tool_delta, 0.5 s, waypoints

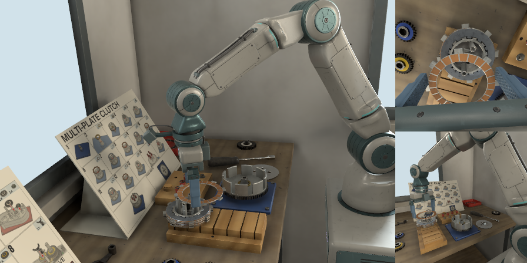R -38 461 836, 1 100 0, -14 0 99, 107. Base. Camera 1402, -2 35 94, 100 6 0

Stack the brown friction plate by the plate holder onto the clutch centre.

R531515518500501500494 B500500500
